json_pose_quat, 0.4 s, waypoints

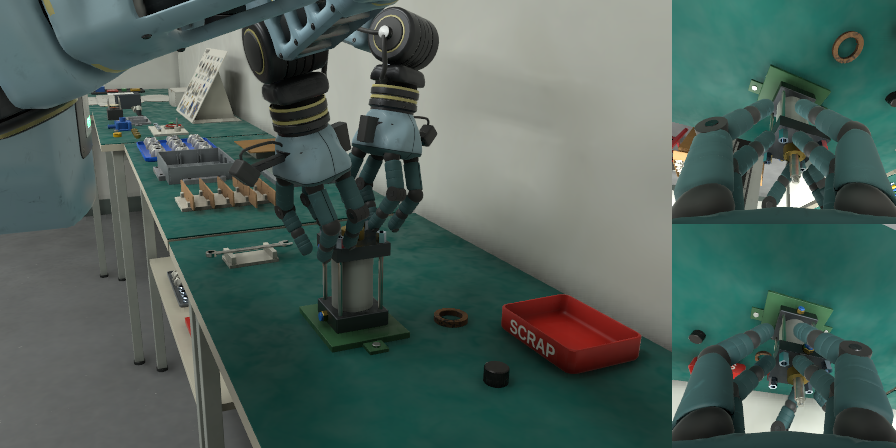R 363 -59 126, 21 6 -98, -29 96 0, 17, tips 18 -17 131, 19 17 131, -19 17 131, -19 -17 131. L 453 6 125, -20 -9 -97, 39 -92 0, 19, tips 18 18 131, 19 -17 131, -19 -17 131, -19 17 131. Base. Camera 120 -714 359, 35 89 -29, 93 -36 -1
{"right": {"position": [0.363, -0.059, 0.126], "rotation": [0.110, -0.147, 0.983, 0.016], "gripper": 0.017, "thumb": [0.018, -0.017, 0.131], "index": [0.019, 0.017, 0.131], "middle": [-0.019, 0.017, 0.131], "ring": [-0.019, -0.017, 0.131]}, "left": {"position": [0.453, 0.006, 0.125], "rotation": [0.024, 0.973, 0.200, -0.110], "gripper": 0.019, "thumb": [0.018, 0.018, 0.131], "index": [0.019, -0.017, 0.131], "middle": [-0.019, -0.017, 0.131], "ring": [-0.019, 0.017, 0.131]}, "base": [0.000, 0.000, 0.000]}

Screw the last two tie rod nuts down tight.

{"right": {"position": [0.368, -0.068, 0.126], "rotation": [0.106, -0.372, 0.921, 0.045], "gripper": 0.016, "ring": [-0.019, -0.018, 0.131]}, "left": {"gripper": 0.017, "thumb": [0.018, 0.017, 0.131], "index": [0.019, -0.016, 0.131]}}
